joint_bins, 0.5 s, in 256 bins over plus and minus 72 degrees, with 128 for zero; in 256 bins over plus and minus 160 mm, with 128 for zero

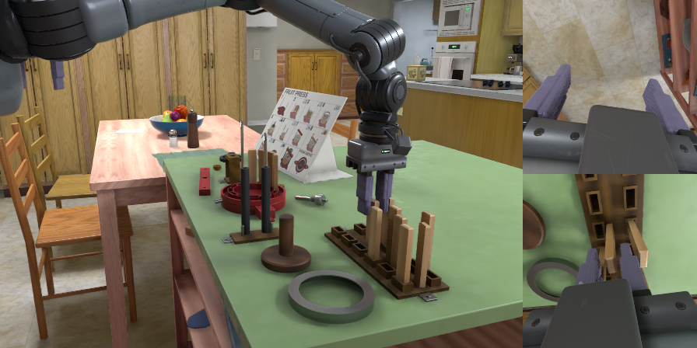R joints 112 40 107 85 60 20 109, 197 -741 102, 0 0 -100, 54 -84 -1, 27. L joints 156 7 -138 120 -29 43 -162, 387 63 298, 0 0 -100, 0 -100 0, 94. Torso joints 562. Base. Camera -613 -698 380, 94 19 -27, 20 -98 0

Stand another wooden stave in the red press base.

128 128 128 128 128 128 128 1 128 128 128 128 128 128 128 255 128 128 128 128
